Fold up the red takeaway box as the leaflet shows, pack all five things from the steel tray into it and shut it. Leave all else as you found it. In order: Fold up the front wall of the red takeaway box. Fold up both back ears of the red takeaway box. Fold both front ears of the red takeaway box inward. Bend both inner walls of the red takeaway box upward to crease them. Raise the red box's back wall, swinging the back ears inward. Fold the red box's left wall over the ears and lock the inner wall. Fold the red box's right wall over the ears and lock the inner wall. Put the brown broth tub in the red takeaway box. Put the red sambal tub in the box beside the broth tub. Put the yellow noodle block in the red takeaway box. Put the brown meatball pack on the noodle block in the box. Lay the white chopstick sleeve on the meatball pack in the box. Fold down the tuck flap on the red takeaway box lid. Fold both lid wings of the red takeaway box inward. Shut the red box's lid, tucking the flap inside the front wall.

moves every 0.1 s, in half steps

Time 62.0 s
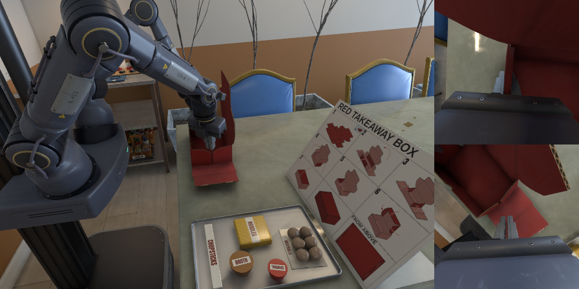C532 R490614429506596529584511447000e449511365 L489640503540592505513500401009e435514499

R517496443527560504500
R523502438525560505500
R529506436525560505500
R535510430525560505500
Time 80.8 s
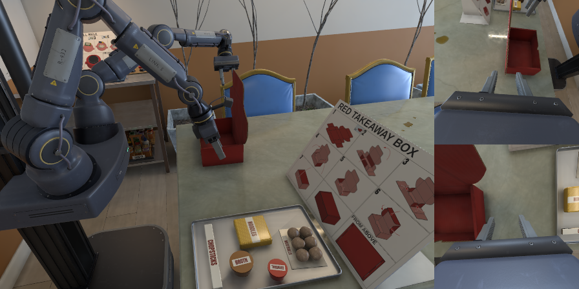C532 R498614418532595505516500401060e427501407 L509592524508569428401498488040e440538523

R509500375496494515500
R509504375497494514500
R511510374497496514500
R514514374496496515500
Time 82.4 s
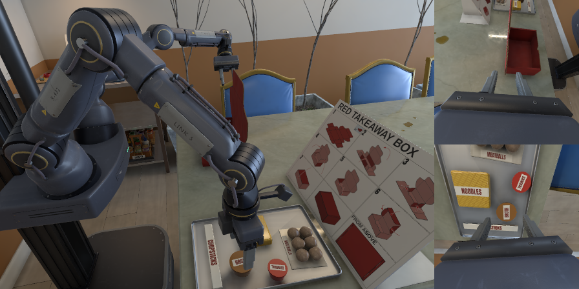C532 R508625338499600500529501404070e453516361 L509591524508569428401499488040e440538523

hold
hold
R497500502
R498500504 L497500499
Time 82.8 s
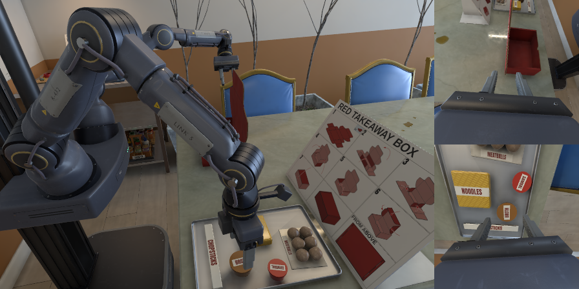C532 R508626339499600500529501404070e453516362 L509592524508569428401498488040e440538523

hold
hold
L497498499
hold
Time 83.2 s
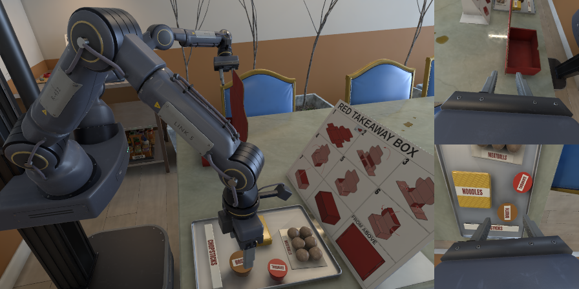C532 R508626339499600500529501404070e453516362 L509592524508569428401498488040e440538523

R499514498
R499544498
R499560498
R499554498
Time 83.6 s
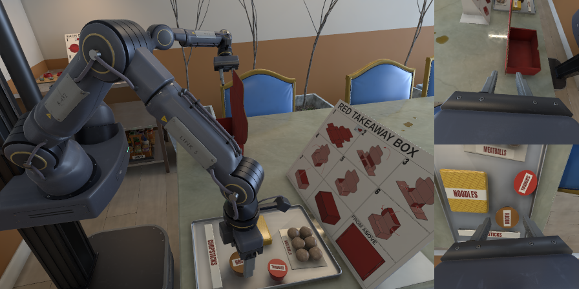C532 R508635339499600500529501404070e457520361 L509592524508569428401498488040e440539523

R499536498
R499514498
hold
hold
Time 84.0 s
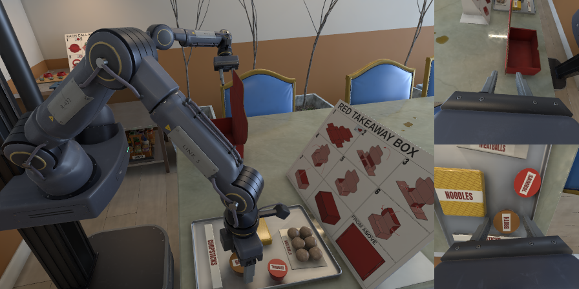C532 R508638339499600500529501404070e459523360 L509592524508569428401498488040e440538523

R498498501500500500497
hold
hold
R497498499501500497497
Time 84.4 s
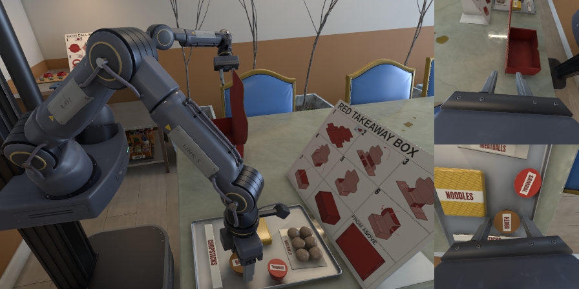C532 R508638339499600500529501404064e459523360 L509592524508569428401498488040e440538523

hold
R499498498500500500497
hold
R497500499500500500497
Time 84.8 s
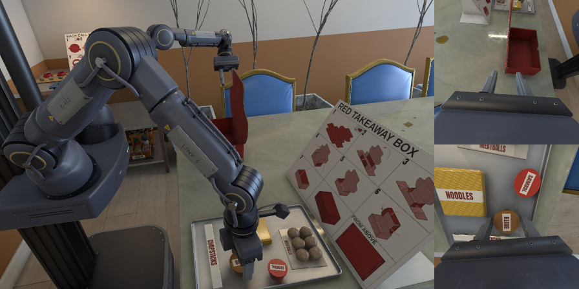C532 R508638339500600500529501404061e458523360 L509592524508569428401498488040e440538523

hold
R498498501500500500497
hold
R499498498500500500497
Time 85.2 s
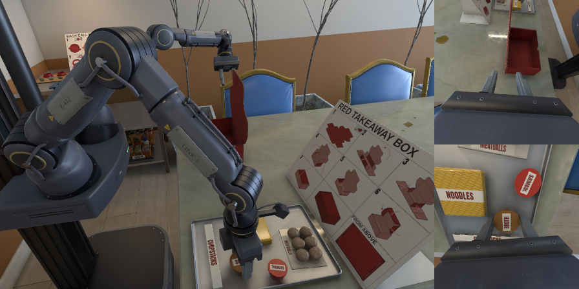C532 R508638339500600500529501404056e458523360 L509592524508569428401498488040e440538523

R499498498
hold
hold
hold
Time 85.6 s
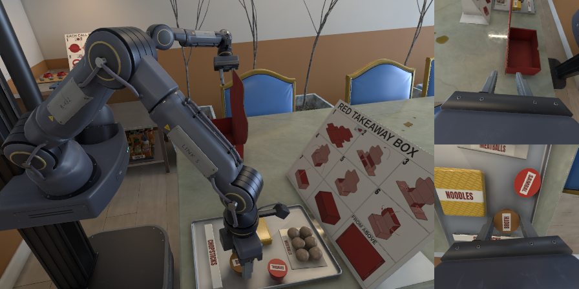C532 R508638339500600500529501404055e458523360 L509592524508569428401498488040e440538523

R498448504e483472514
R496402515
R488408554500502500500
R483444592500504500500
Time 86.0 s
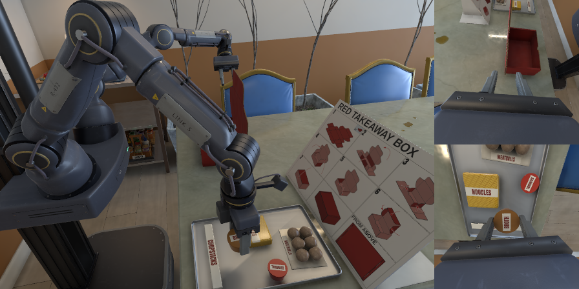C532 R507623347500600500528500404055e452513365 L509592524508569428401499488040e440538523

R482468612500504500500
R480478620500504500500
R479482621501506502500 L497498499
R479482621501506502500e479484568
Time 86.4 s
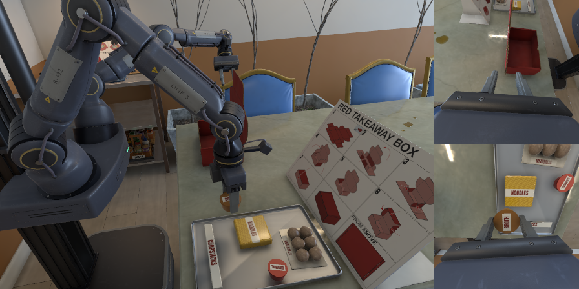C532 R503618370500600500525500403055e446506377 L509592524508569428401498488040e440538523

R478484620500504500500
R478484617500504500500
R479486618500506500500
R481490617500506500500
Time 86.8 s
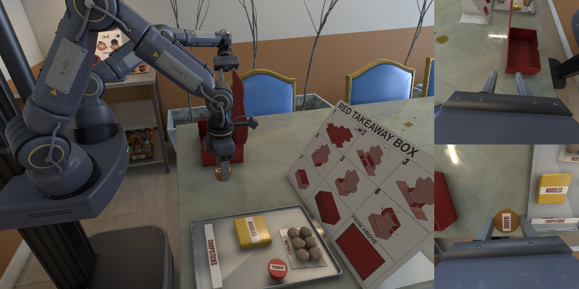C532 R498615399500600500521500402055e440504392 L509592524508569428401498488040e440539523

R480492620503504501500
R479494618503504501500
R478496617500506500500e483514570
R479498618500506500500e482520573
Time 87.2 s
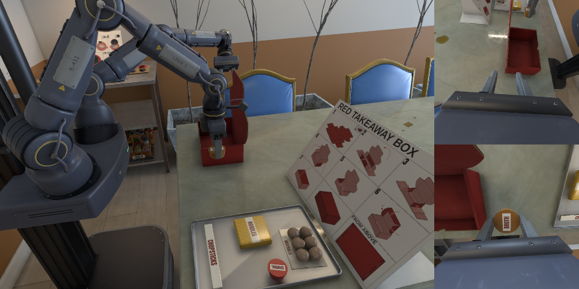C532 R494614426500600500517500401055e436505406 L509592524508569428401499488040e440538523

R481500617e485524566
R479500618502504499500
R480500616502506499500
R481500607
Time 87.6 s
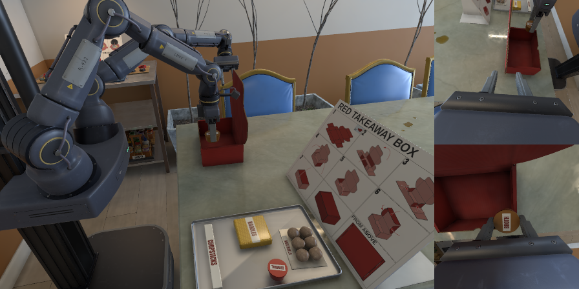C532 R490614452500600500513500401055e432511420 L509592524508569428401499488040e440539523

R487500567501502502500
hold
hold
R499498496502500499500
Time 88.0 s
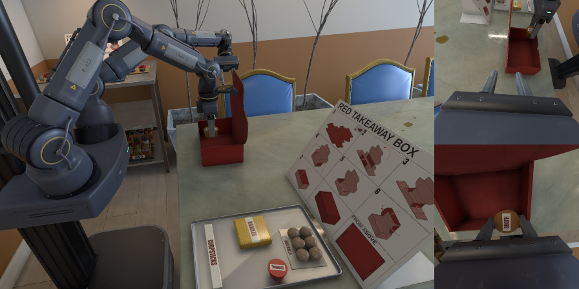C532 R489615458499600500513500401055e432514424 L509592524508569428401498488040e440538523

hold
hold
hold
hold
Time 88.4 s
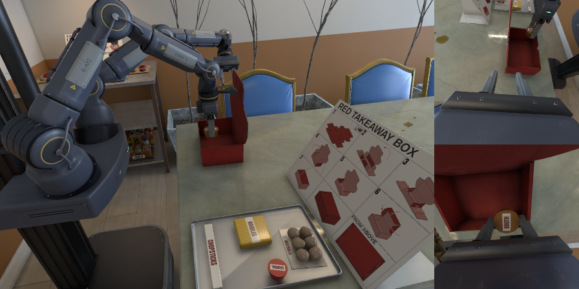C532 R489615458500600501513501401055e431514424 L509592524508569428401498488040e440538523

R498498494
R500498493 L498498497
hold
hold
